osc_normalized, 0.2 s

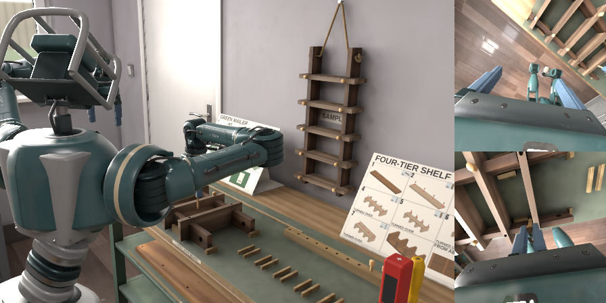R 421 -108 156, 0 -1 -100, -41 -91 1, 12. L 408 254 356, 0 0 -100, 0 -100 0, 110. Base. Camera -585 -759 643, 84 45 -28, 47 -88 0

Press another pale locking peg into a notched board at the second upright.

[-0.005, 0.295, -0.011, 0.000, 0.000, 0.000, 0.99, 0.000, 0.000, 0.000, 0.000, 0.000, 0.000, -1.00, 0.000, 0.000, 0.000]
